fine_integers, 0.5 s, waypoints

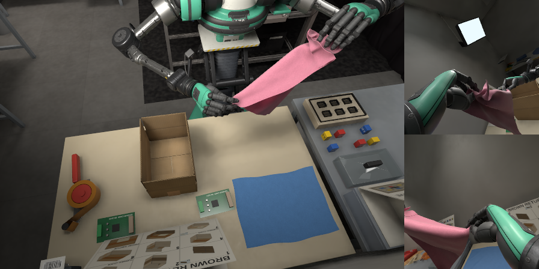R 537 -132 1156, 33 93 -19, 86 -21 47, 0, tips 15 57 118, 23 54 125, 4 54 125, -12 49 122, -28 51 110. L 501 114 1317, 32 -66 -69, -30 62 -73, 0, tips 17 -48 121, 29 -56 125, 4 -55 125, -13 -51 122, -28 -53 109. Base. Camera 964 -307 1711, -50 9 -86, 17 99 0
53725,-13192,115573,-13774,-16136,-16444,0,1470,5675,11763,2313,5395,12511,350,5353,12485,-1224,4897,12181,-2782,5090,10958,50104,11375,131696,-6080,26648,-11498,0,1677,-4811,12091,2890,-5562,12484,429,-5546,12530,-1265,-5135,12161,-2757,-5271,10923,0,0,0

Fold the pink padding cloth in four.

53719,-14408,117173,-15520,-19172,-14314,0,1928,7540,10492,1939,3336,11496,494,4349,11953,-1224,4891,12182,-2763,5156,10956,50272,12361,129196,-6119,26823,-11315,0,2032,-7639,10332,2020,-3850,11643,481,-4519,12030,-1263,-5200,12155,-2769,-5356,10924,-6,19,1
